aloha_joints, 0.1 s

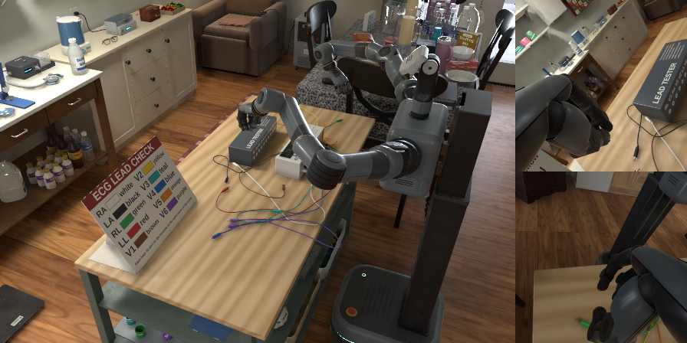R joints 94 81 -121 47 -61 113 17, 448 -573 157, -10 -29 -95, -80 60 -10, 11, tips 17 27 108, 26 66 109, 6 44 75, -13 40 66. L joints 85 82 -65 117 85 -51 31, 615 141 294, 17 -10 -98, -84 51 -20, 0, tips 15 -41 122, 24 -51 125, 6 -51 125, -13 -51 121. Torso joints 570. Base. Camera -14 1496 1129, 33 -75 -57, -91 -40 0
[1.480, 1.423, -1.143, 2.034, 1.483, -0.893, 0.536, 0.00, 0.015, -0.041, 0.122, 0.024, -0.051, 0.125, 0.006, -0.051, 0.125, -0.013, -0.051, 0.121, 1.645, 1.418, -2.107, 0.816, -1.066, 1.971, 0.302, 0.12, 0.017, 0.027, 0.108, 0.026, 0.066, 0.109, 0.006, 0.044, 0.075, -0.013, 0.040, 0.066, 0.570, 0.000, 0.000, 0.000]

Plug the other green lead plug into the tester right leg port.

[1.485, 1.420, -1.142, 2.028, 1.488, -0.898, 0.533, 0.00, 0.014, -0.043, 0.122, 0.024, -0.049, 0.124, 0.006, -0.050, 0.124, -0.013, -0.051, 0.121, 1.646, 1.417, -2.103, 0.811, -1.070, 1.978, 0.300, 0.12, 0.017, 0.027, 0.108, 0.026, 0.065, 0.109, 0.006, 0.044, 0.075, -0.013, 0.040, 0.066, 0.561, 0.000, 0.000, 0.000]
